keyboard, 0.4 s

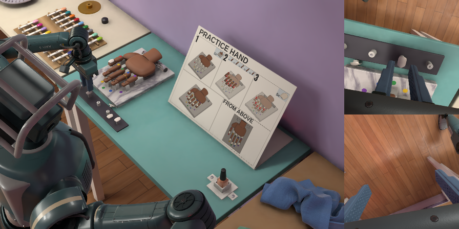R -110 1095 305, 0 100 0, -41 0 91, 110. L -339 1201 1330, -1 100 0, -63 -1 77, 25. Base. Camera 2045, -2 72 70, 100 3 0

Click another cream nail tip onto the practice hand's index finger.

L> f25
